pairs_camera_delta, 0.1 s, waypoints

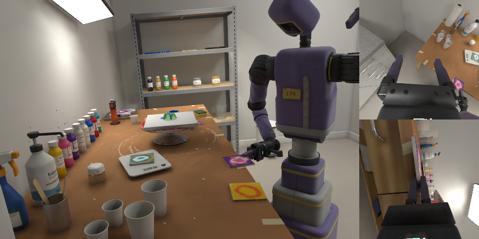R 273 154 1085, -83 21 -53, -8 -96 -25, 6. L 406 -212 556, -69 64 -33, -54 -16 83, 68. Camera 448, -8 -96 -25

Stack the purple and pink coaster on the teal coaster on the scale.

R: position x=-24 y=-32 z=-8 rotation rx=+0.3 ry=-0.5 rz=-0.7 grip=-6 | L: position x=+0 y=+0 z=+0 rotation rx=-0.1 ry=+0.0 rz=+0.0
